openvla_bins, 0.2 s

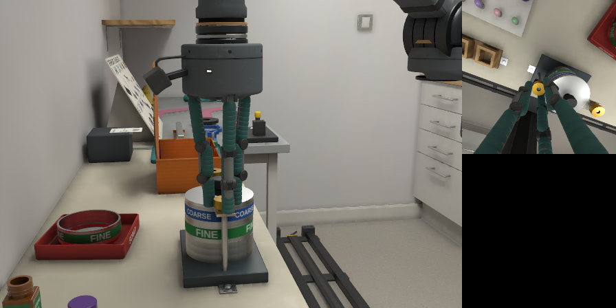R -9 58 651, 1 97 23, -96 -6 29, 26. Camera 325, -1 -97 -23

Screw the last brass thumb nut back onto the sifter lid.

128 128 128 128 128 128 80
